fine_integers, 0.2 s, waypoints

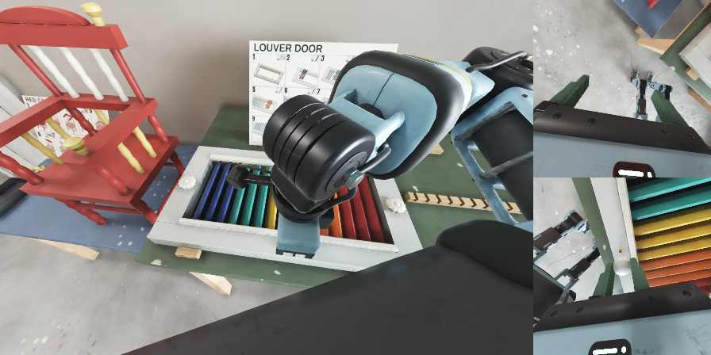R 307 -94 949, 1 0 -100, 92 -40 1, 28. L 341 352 1028, 0 0 -100, 0 -100 0, 110. Base. Camera 202 -20 1261, 61 -18 -77, -28 -96 0
30731,-9376,94902,26177,17237,116,2816,34116,35212,102842,-31415,-23,6,11000,0,0,0

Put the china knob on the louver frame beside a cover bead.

30463,-8888,93802,26262,17238,110,0,34108,35138,102869,-31418,-22,0,11000,5,-7,-2
